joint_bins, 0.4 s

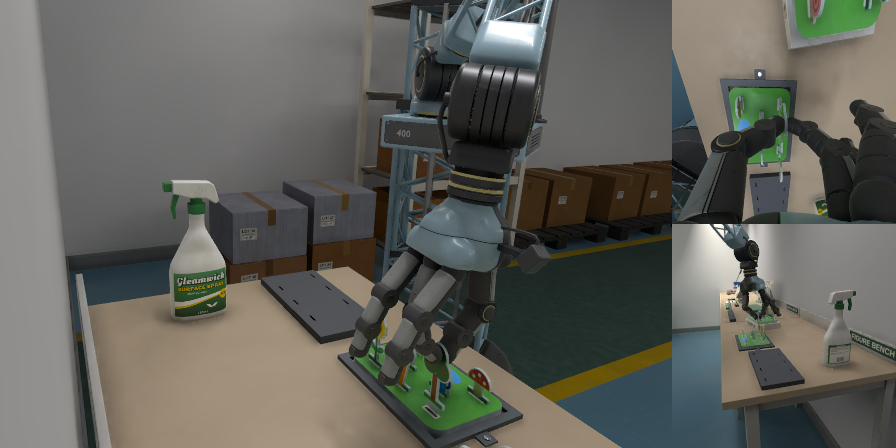R joints -33 58 -22 79 20 43 41, 837 253 106, 10 -6 -99, 83 -55 12, 0, tips 0 -10 175, 30 94 176, 0 10 177, -30 94 177. Torso joints 487. Camera 1365 374 396, -86 -44 -27, -47 88 5

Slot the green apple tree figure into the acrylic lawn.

129 129 128 129 128 127 127 0 128 128 128 128 128 128 128 128 128 128 128 128 128
